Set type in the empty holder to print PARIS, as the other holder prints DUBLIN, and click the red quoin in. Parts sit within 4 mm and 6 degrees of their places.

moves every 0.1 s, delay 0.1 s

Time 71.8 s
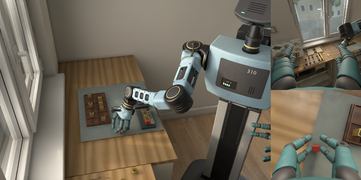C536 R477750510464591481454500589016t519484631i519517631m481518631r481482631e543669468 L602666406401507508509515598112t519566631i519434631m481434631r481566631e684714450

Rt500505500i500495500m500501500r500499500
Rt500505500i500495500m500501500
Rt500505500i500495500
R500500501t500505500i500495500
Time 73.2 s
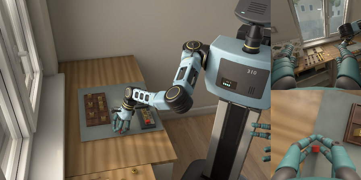C536 R477751510464591481454500589000t519495631i519507631m481517631r481482631e543669468 L602666406401507508509515598112t519566631i519434631m481434631r481566631e684714450

R501476502500501499500t500503498e493474496
R502470505500504499500e493469496
R506468514500511497500i500495498
R510472524499520495500t500503499
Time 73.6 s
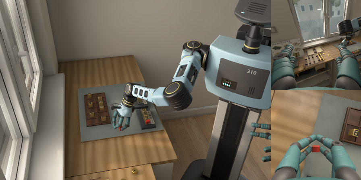C536 R478741512464592483458501591000t519495631i519507631m481517631r481482631e541660467 L602666406401507508509515598112t519566631i519434631m481434631r481566631e684714450

R515481537499531493500
R518491547499540492500t500502499
R522497554500545493500
R524500557500548494500
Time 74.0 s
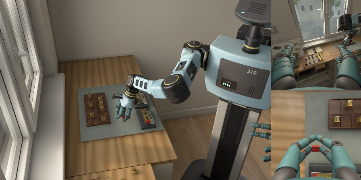C536 R483736524466594494492504600000t519494631i519507631m481517630r481482631e537654468 L602666406401507508509515598112t519566631i519434631m481434631r481566631e684714450

R526500557501549497500i500496498
R528500557502549499500e481497511
R529500557502549502500e480499512
R530500556503549504500e479500514
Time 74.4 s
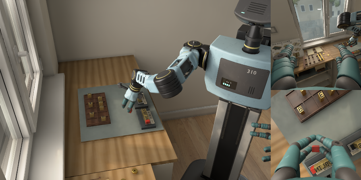C536 R491736543472595512547503588000t519494631i519507631m481517630r481482631e529652472 L602666406401507508509515598112t519566631i519434631m481434631r481566631e684714450

R530499556504549506500
R530499553504548508500
R529501549505543509500
R526503542505537509500
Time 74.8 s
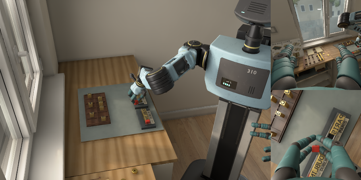C536 R502736564477592532590507543000t519494631i519507631m481517630r481482631e521652478 L602666406401507508509515598112t519566631i519434631m481434631r481566631e684714450

R519507530504527507500
R512509519503517505500
R506512509
R503512504501503501500
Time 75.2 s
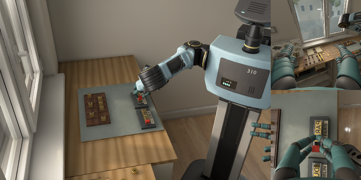C536 R507739572480589541597512521000t519494631i519507631m481517630r481482631e517654482 L602666406401507508509515598112t519566631i519434631m481434631r481566631e684714450

R501510501t500502499
R501508501
Ri500497498
R500502501
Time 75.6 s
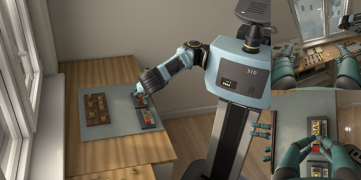C536 R508742572481589542597512519000t519494631i519507631m481517630r481482631e517657483 L602666406401507508509515598112t519566631i519434631m481434631r481566631e684714450

R500501500
hold
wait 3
R501501501499499502500
R501501501498498503500
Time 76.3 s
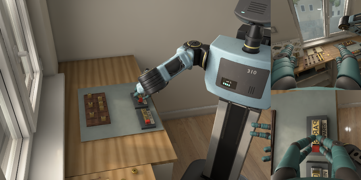C536 R508743572481589542597512520000t519494631i519507630m481517630r481482631e517657483 L602666406401507508509515598112t519566631i519434631m481434631r481566631e684714450

R501501502499498503500
R501501503501499502500
R501502504502500501500
R501502503503500501500
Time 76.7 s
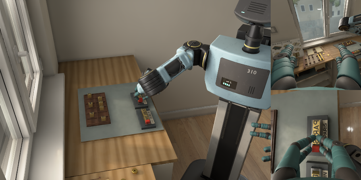C536 R508743573477588541597515521000t519494631i519507630m481517630r481482631e518660483 L602666406401507508509515598112t519566631i519434631m481434631r481566631e684714450

R500502502
hold
R501502501
R502502501
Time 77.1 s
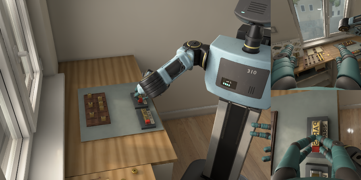C536 R508744573477587543596515522000t519494631i519507630m481517630r481482631e518661482 L602666406401507508509515598112t519566631i519434631m481434631r481566631e684714450

hold
R501501501
R500502501498500496500
R498503501497501493500
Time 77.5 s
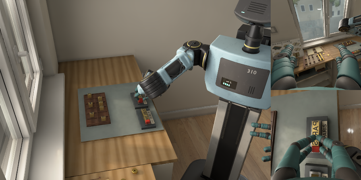C536 R508744574477587543596515522000t519494631i519507630m481517630r481482631e518662482 L602666406401507508509515598112t519566631i519434631m481434631r481566631e684714450

R497504501497501491500m500496499
R497504501498500492500e490488508
R498503501498500493500e492491507
R499502501498500495500
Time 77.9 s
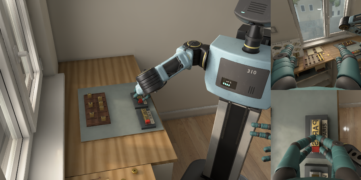C536 R507746574485590540598506521000t519494631i519507630m481517631r481482631e514658486 L602666407401507508509515598112t519566631i519434631m481434631r481566631e684714450

hold
hold
hold
hold
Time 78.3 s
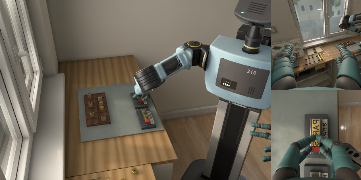C536 R507746574489591539598503521000t519494631i519507630m481517631r481482631e513657487 L602666406401507508509515598112t519566631i519434631m481434631r481566631e684715450

Rt500500499i500498499r500504499
Rt500493500i500506500m500500499r500501500
Rt500485500i500514500m500504500r500498500
Rt500484501i500516501m500505501r500497501
Ri500511501r500496500
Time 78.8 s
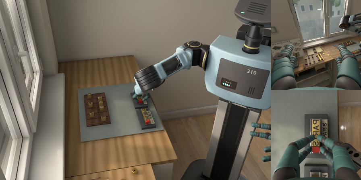C536 R507746574489591539598503521020t519481631i519518631m481520631r481481631e513657487 L602666406401507508509515598112t519566631i519434631m481434631r481566631e684715450

Rt500496500r500498500
Rm500501500
hold
R501497500
R501494500t500501500i500499500
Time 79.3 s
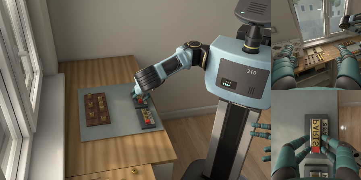C536 R507746574489591539598503521029t519477631i519523631m481522631r481479631e513657487 L602666406401507508509515598112t519566631i519434631m481434631r481566631e684715450

R501490500
R501487500
R501488501
R501492501
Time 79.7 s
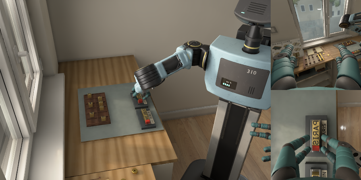C536 R507742574489591539598503521027t519478631i519522631m481522631r481479631e513653487 L602666406401507508509515598112t519566631i519434631m481434631r481566631e684715450

hold
hold
Rt500505500i500494500m500495500r500505500
hold
Rt500505500i500494500m500495500r500505500
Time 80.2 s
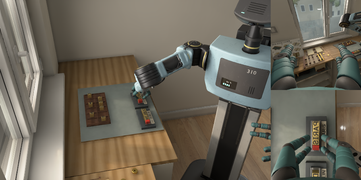C536 R507742574489591539598503521020t519482631i519518631m481519631r481482631e513653487 L602666406401507508509515598112t519566631i519434631m481434631r481566631e684715450

Rt500505500i500494500m500495500r500505500
Rt500505500i500494500m500495500r500505500
Rt500505500i500494500m500495500r500505500
Rt500505500i500494500m500495500r500505500
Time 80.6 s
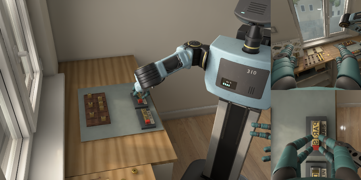C536 R507742574489591539598503521008t519488631i519511631m481513631r481487631e513653487 L602666406401507508509515598112t519566631i519434631m481434631r481566631e684715450

Rt500505500i500494500m500495500r500505500
Rt500505500i500494500m500495500r500505500
Rt500505500m500495500r500505500
Rt500502500i500498500r500503500
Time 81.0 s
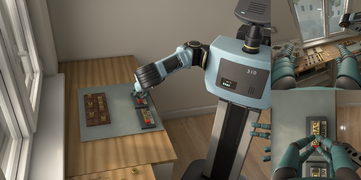C536 R507742574489591539598503521000t519492631i519506632m481508631r481492631e513653487 L602666406401507508509515598112t519566631i519434631m481434631r481566631e684715450

Rt500504498i500493497m500494498r500506498
Rt500505498
hold
Ri500493497
Rm500495498
R500501500
R500502500t500503498
R500504501i500494497
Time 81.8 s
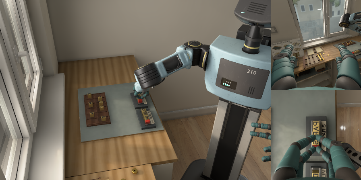C536 R507742574489591539598503521000t519494631i519506632m481506631r481494631e513653487 L602666406401507508509515598112t519566631i519434631m481434631r481566631e684715450

R500506501
R500506501
R500506500
R500508500t500503499m500496498
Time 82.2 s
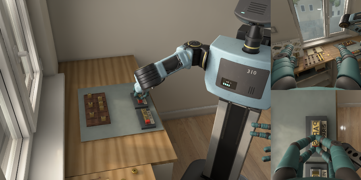C536 R507743574489591539598504520000t519493631i519506631m481506631r481493631e513654487 L602666406401507508509515598112t519566631i519434631m481434631r481566631e684714450

R500510500
R499512501r500505498
R499514501i500495497
R499514500m500497499
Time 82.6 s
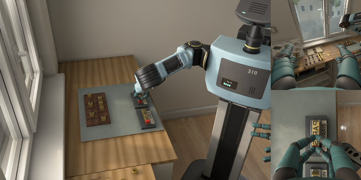C536 R507744574488591539598504520000t519493631i519506631m481506630r481493630e513654487 L602666406401507508509515598112t519566631i519434631m481434631r481566631e684714450

Rt500503499r500505499
Rt500502499i500495498r500505499
R498502501m500498500
hold
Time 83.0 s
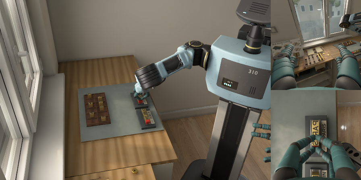C536 R507744574488592538598504520000t519493631i519506631m481505629r481492630e512654488 L603666406401507508509515598112t519566631i519434631m481434631r481566631e684715450

Ri500496498 L498499502
Rr500504499
hold
hold
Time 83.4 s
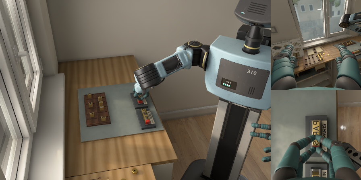C536 R507744574489592539598504520000t519493631i519506631m481506630r481494630e512654487 L602666406401507508509515598112t519566631i519434631m481434631r481566631e684715450

R500502501
R500500501m500498499r500503499
Rt500497500i500501499m500503500r500498500
R499499501t500489500i500511500m500511501r500489501
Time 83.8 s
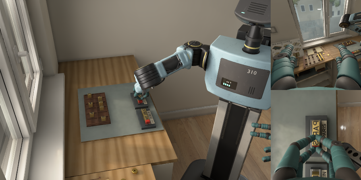C536 R507743574489592539598503520000t519492631i519506631m481507630r481493630e513654487 L602666406401507508509515598112t519566631i519434631m481434631r481566631e684715450

Rt500484500i500517500m500516501r500484500
Rm500516501r500485500
Rr500491500
Rt500498500m500504500r500497500
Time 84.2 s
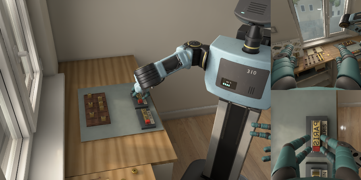C536 R507743574489591539598503521028t519477631i519522631m481523631r481478631e513654487 L602666406401507508509515598112t519566631i519434631m481434631r481566631e684715450

Ri500501500
Rt500501500m500499500
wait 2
R502504500500501498500t500501500i500499500m500499500r500501500
R502508500500501496500t500504500i500495500m500495500r500504500
R501510500t500504500
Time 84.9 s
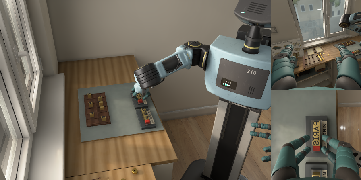C536 R507744574491592539598502520026t519479631i519522631m481522631r481479631e512653488 L602666406401507508509515598112t519566631i519434631m481434631r481566631e684715450

R501508501t500504500i500495500m500495500r500504500
R501505501t500504500i500495500m500495500r500504500
Rt500504500i500496500m500495500r500504500
Rt500504500i500496500m500501500r500499500
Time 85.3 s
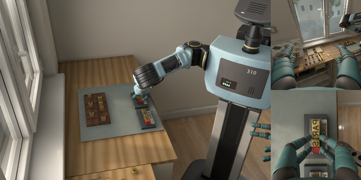C536 R507747574492592539598500520014t519485631i519515631m481517631r481482631e512654488 L602666406401507508509515598112t519566631i519434631m481434631r481566631e684715450

Rt500504500i500495500m500501500r500499500
Rt500504500
Rt500504500i500495500
Rt500504500i500495500
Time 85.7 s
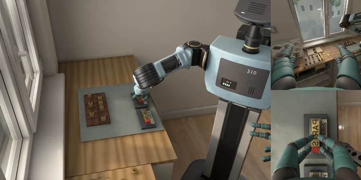C536 R507747574492592539598500520006t519489631i519511631m481518631r481481631e512654488 L602666406401507508509515598112t519566631i519434631m481434631r481566631e684715450

Rt500505500i500495500
Rt500502499i500497499m500496499r500504499
Rt500507496i500490495m500488496r500512496
Rt500511494i500483491m500482493r500518493
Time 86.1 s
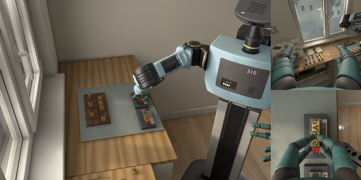C536 R507747574492592539598500520004t519490631i519510632m481517631r481482631e512654488 L602666406401507508509515598112t519566631i519434631m481434631r481566631e684715450

R501499501t500513494i500481490m500481492r500519492
R501498500
hold
hold
